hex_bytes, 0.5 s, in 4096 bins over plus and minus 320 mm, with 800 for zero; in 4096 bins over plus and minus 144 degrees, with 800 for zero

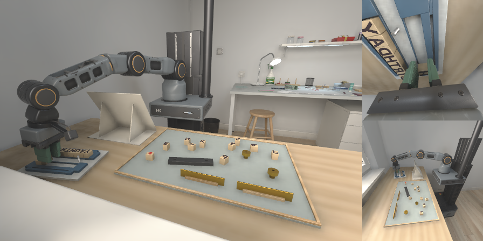R -407 266 459, -14 99 2, -14 0 -99, 23. Base. Camera 312, 0 33 94, 100 1 0

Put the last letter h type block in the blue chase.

80980383E7FA8027FDFFC800800800
